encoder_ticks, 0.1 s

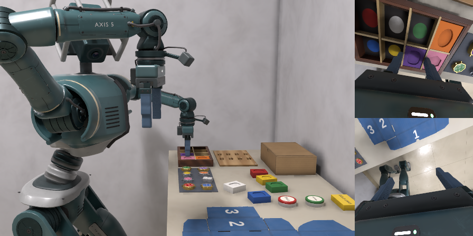R joints 7 127 18 118 134 -93 32, 306 -326 1114, 0 0 -100, 0 -100 0, 110. L joints 81 94 -92 122 85 -80 36, 318 416 842, 0 0 -100, 13 -99 0, 55. Torso joints 328. Base. Camera 463 -1136 1246, -12 98 -16, 99 12 -1
2128,3489,2253,3385,3571,993,2415,110,2964,3115,1006,3435,3011,1133,2461,55,328,0,0,2048

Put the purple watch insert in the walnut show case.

2127,3489,2253,3385,3571,993,2415,110,2966,3112,1008,3434,3013,1130,2462,65,327,0,0,2048
